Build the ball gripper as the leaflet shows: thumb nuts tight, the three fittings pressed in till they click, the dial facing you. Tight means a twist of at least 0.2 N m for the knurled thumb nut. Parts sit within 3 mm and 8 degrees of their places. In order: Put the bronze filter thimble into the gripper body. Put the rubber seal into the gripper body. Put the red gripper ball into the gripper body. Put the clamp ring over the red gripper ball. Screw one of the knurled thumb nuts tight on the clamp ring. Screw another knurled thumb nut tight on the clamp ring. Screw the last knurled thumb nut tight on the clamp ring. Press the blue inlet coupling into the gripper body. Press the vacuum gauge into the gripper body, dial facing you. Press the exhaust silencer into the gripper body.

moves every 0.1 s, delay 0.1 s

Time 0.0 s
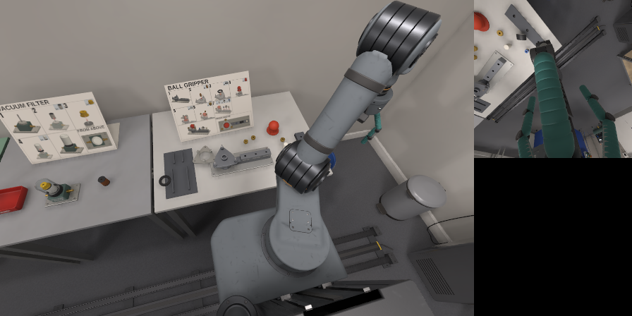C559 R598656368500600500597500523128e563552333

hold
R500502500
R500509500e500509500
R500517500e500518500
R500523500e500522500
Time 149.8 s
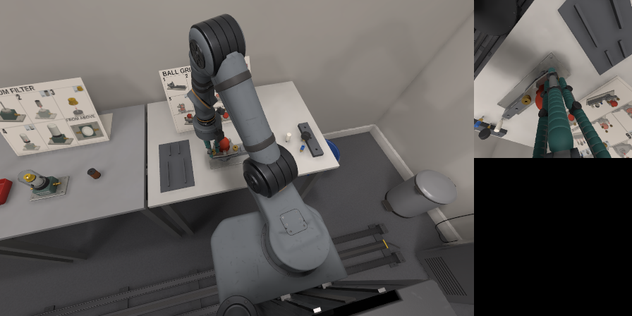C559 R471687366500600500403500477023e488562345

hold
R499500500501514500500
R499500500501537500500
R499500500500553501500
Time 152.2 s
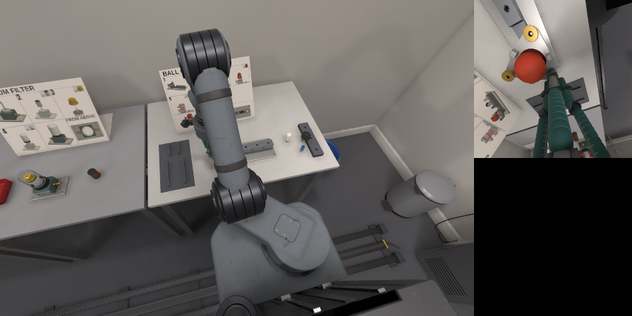C559 R471687366500600500533500406023e482564337

R500500500500559500500
R500500500500546500500
R500500500500521500500
R500500500500505500500
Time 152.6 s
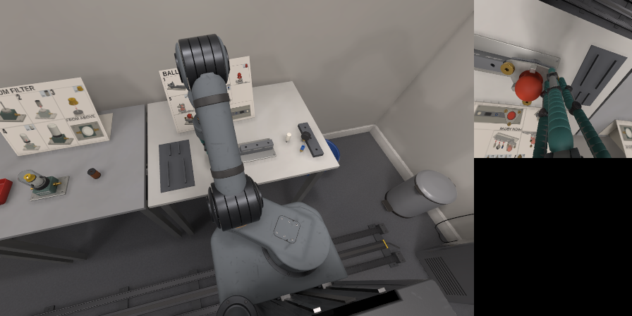C559 R471687367500600500460500409023e481565335

hold
hold
R500500500500500500510
R500500500500500500507
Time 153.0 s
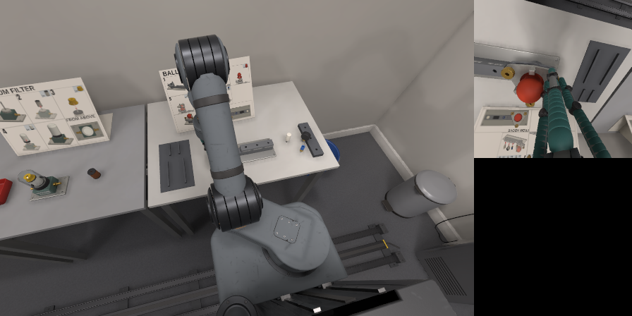C559 R471687366500600500459500409025e481565335

hold
hold
R500499500500487500500
R500496500500463500500
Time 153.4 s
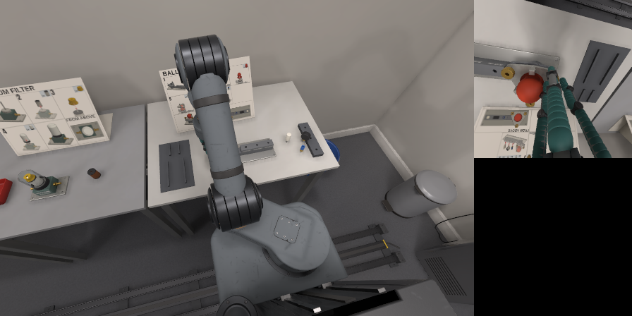C559 R471687366500600500461500408030e481565336

R499493500500448500500
R499493500500443500500
R499495498500442500500
R498498498500442500500
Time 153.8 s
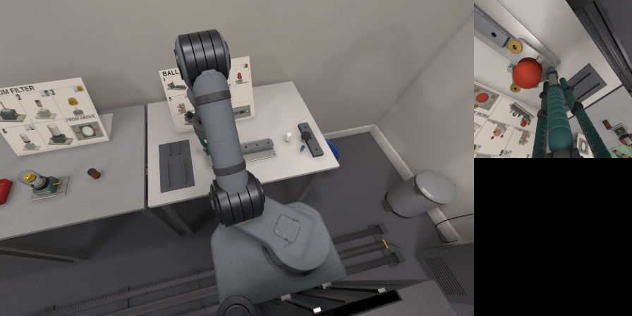C559 R471684366500600500547500412030e482562336

R499500499500443500500
R499500500500443500500
R500500500500443500500
R500500500500442500500
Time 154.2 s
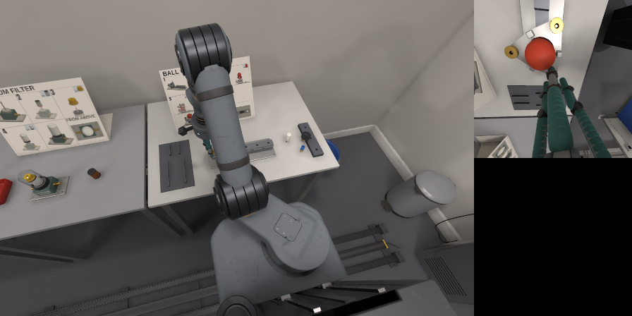C559 R471684366500600501595500468030e483560337

R500500500499442500500
R500500500499443500500
R500500500500443500500
R500500500500443500500
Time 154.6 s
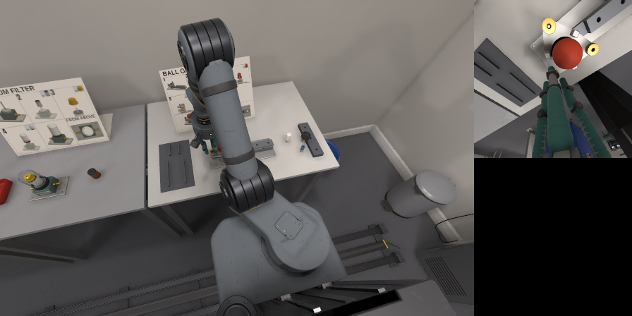C559 R471684366500600500585500552030e484560339

R500500500500443500500
R500500500500442500500
R500500500500442500500
R500500500500443500500
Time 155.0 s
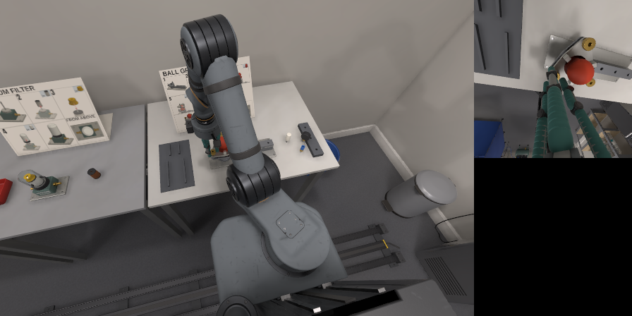C559 R471684366500600500503500600030e486559341

R500500500500443500500
R501500501500443499500
R502502502500443499500
R502504502500443500500
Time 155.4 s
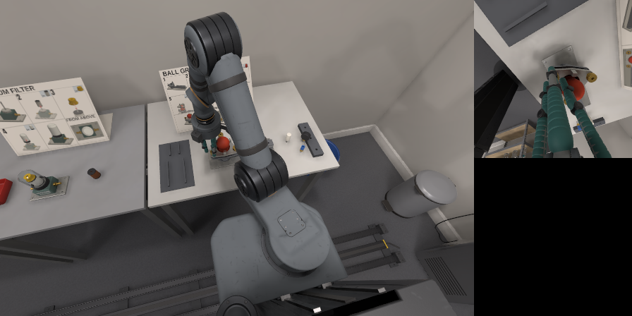C559 R471685366500600500426500567030e487560342

R501506501500443500500
R501507500500443500500
R500505500500452500500
R500502501500468500500
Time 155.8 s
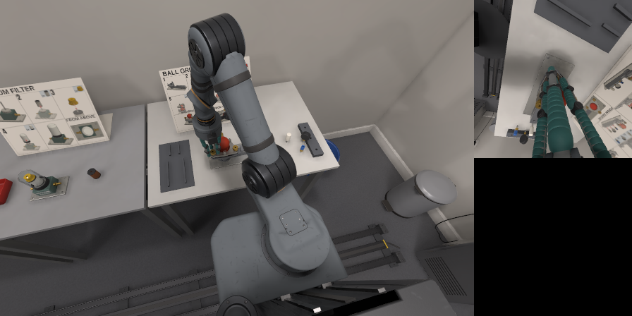C559 R472687366500600500400500499030e488561345

R500500500500484500484
hold
R500500500500499500500
hold
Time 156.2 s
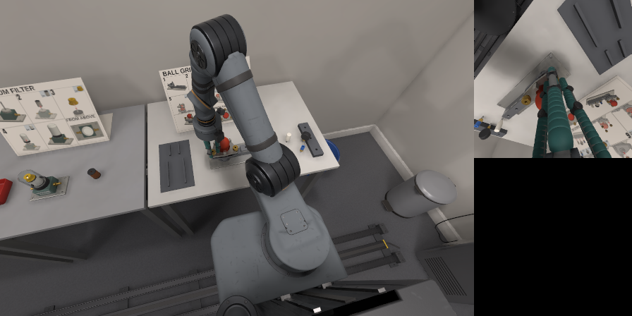C559 R472687366500600500403500477024e489562345

hold
hold
hold
hold
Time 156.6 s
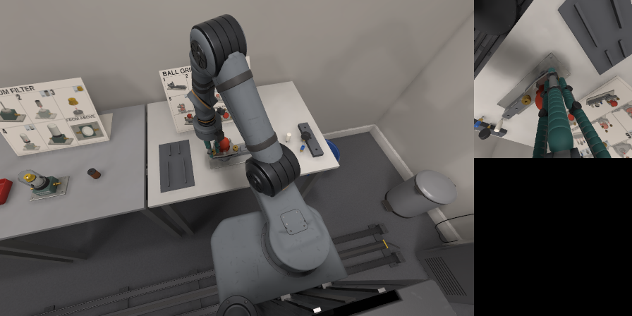C559 R472687366500600500403500477023e489562345

R499500500500514500500
R499500500500537500500
R499500500500553501500
R499500500500558501500
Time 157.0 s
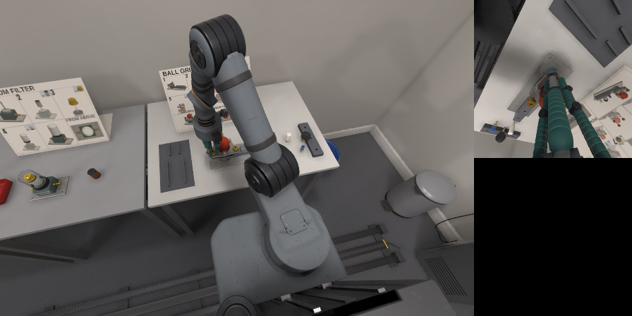C559 R471687366500600500401500514023e488561345

R499500500500559500500
R499500500500559500500e493500497
R499500500500558501500
R499500500500558501500
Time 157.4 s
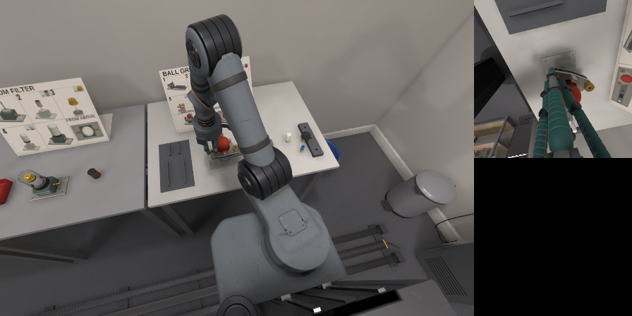C559 R471687366500600500448500586023e486561344

R499500500500559501500
R499500500500559501500
R499500500500559501500
R500500500500559501500
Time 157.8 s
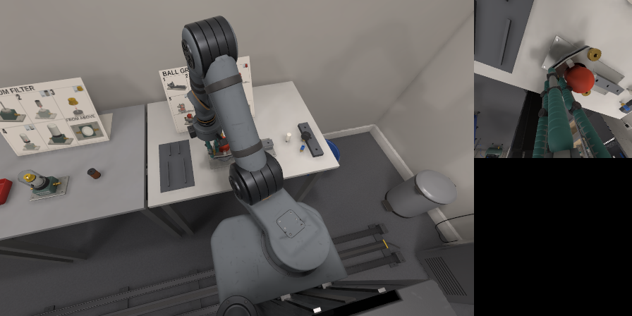C559 R471687366500600500534500594023e484561343

R500500500500558501500
R500500500500558501500
R500500500500559500500
R500500500500559500500
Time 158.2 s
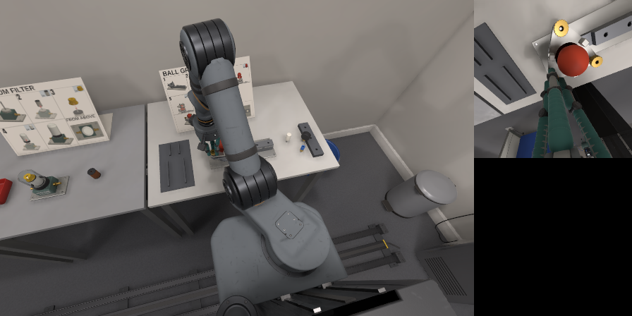C559 R471687366500600500594500533023e483562341

R500500500500559501500
R500500500500558501500
R500500500500558500500
R500500500500559500500
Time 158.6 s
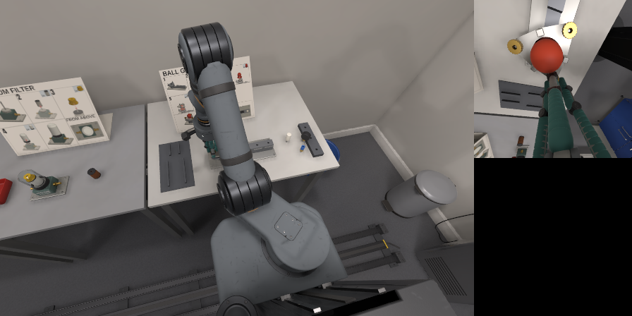C559 R471687366500600500579500438023e482563339

R500500500500559500500
R500500500500558500500
R500500500500559500500e497504492
R500500500500560500500
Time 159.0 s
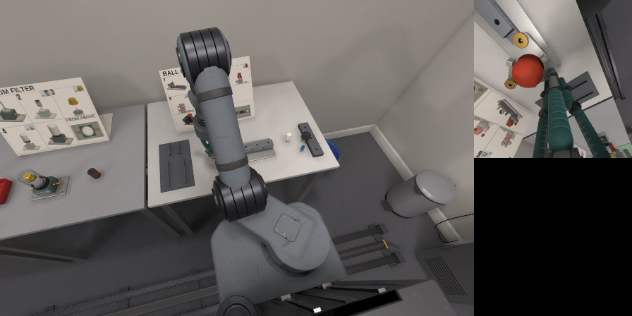C559 R471687366500600500513500401023e482564337

R500500500501546500500
R500500500501522500500
R500500500500507500500
hold
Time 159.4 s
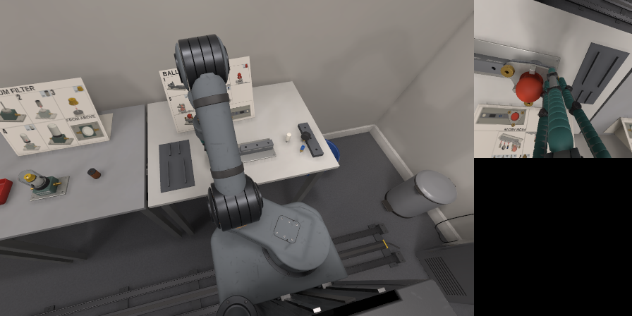C559 R471688366500600500462500407023e481565336

hold
R500500500500502500510
R500500500500502500507
hold
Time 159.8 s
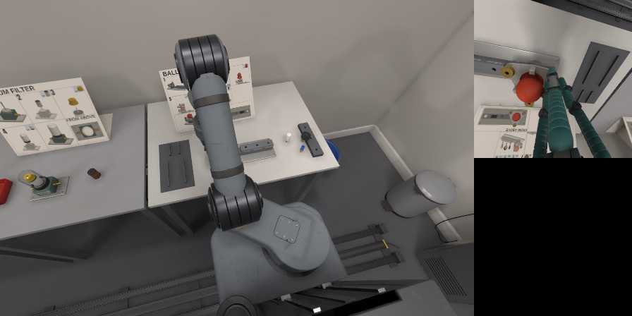C559 R471688366500600500461500408027e481565336

hold
R500493500
R500481500
R501467500
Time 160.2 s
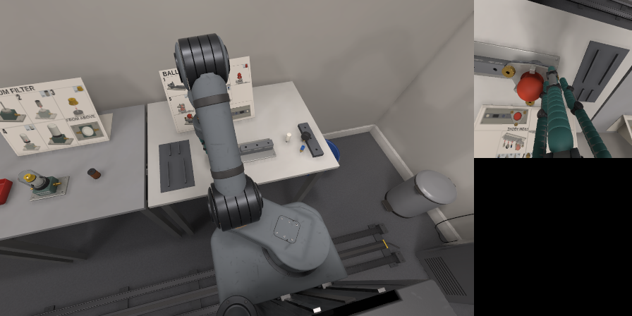C559 R471684366500600500460500408030e482562333

R504457501
R514458503499499500500
R528468505499498500500
R541483507499497500508
